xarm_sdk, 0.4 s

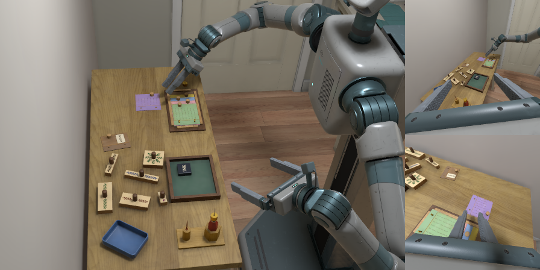R 586 -352 81, 61 17 -77, 27 -96 0, 33. L 409 339 328, 46 -79 -40, -85 -52 5, 128. Base. Camera 719 1203 1319, -13 -71 -69, -99 13 6
right.set_servo_cartesian([586.2, -352.4, 81.3, 179.8, -39.3, 15.7])
right.set_gripper_position(218)
left.set_servo_cartesian([409.1, 338.9, 327.8, 172.6, -66.1, -52.1])
left.set_gripper_position(850)
base.move(0.0, 0.0, 0.0)

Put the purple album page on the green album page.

right.set_servo_cartesian([642.3, -404.6, 60.6, 179.8, -38.4, 20.3])
left.set_servo_cartesian([409.2, 338.5, 327.7, 172.7, -66.1, -52.2])
